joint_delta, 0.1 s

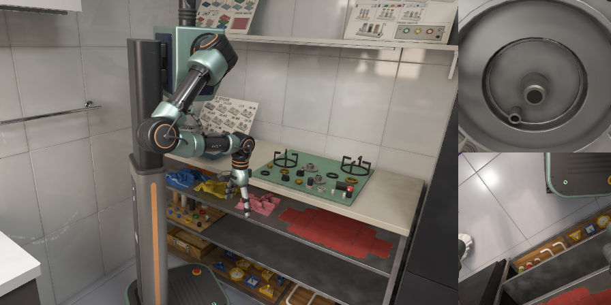R joints -52 19 135 12 -81 -76, 152 -275 868, 1 0 -100, 0 100 0, 126, tips 0 -75 146, 12 74 147, -12 74 147. L joints -11 64 55 75 -67 -65, 295 714 877, 0 0 -100, -86 51 0, 126, tips 0 87 138, 12 -85 139, -12 -86 139. Torso joints 837. Base. Camera -348 -1187 1446, 42 84 -34, 90 -43 5

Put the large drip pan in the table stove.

R500501500500500500500i500500500m500500500 L500500498500500498500t500488506i500509504m500509504 B500500500
